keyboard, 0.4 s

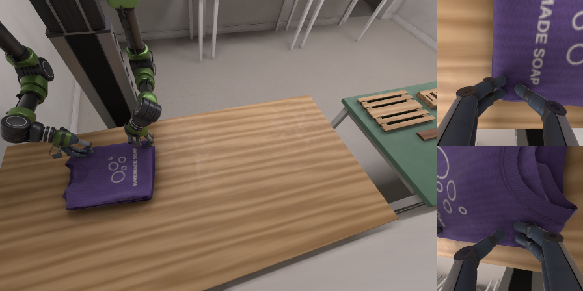R -515 788 433, 30 95 6, -94 31 -17, 14, tips 0 -16 145, 12 15 147, -12 15 147. L -287 798 490, 0 100 0, -98 0 -18, 14, tips 0 16 145, 12 -15 147, -12 -15 146. Base. Camera 1663, 6 84 53, 100 -8 0

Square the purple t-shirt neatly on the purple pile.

R> a1 w7
